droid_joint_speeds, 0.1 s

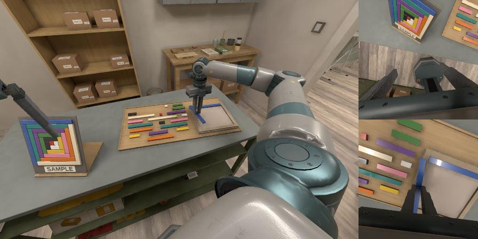R joints 67 75 -67 103 -92 94 45, 508 -513 933, -7 4 -100, -30 -95 -2, 17. L joints 115 33 -87 112 -64 97 -99, 494 123 1183, 0 0 -100, 0 -100 0, 128. Torso joints 712. Base. Head -40 44. Camera 118 -55 1441, 55 -46 -69, -64 -77 0

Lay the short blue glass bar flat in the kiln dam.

[-0.08, 0.03, -0.03, 0.12, -0.17, -0.08, 0.47, 1.00, 0.00, 0.00, 0.00, -0.01, 0.00, 0.00, -0.01, 0.00, 0.000, 0.000, 0.000, 0.00, 0.00, 0.00]
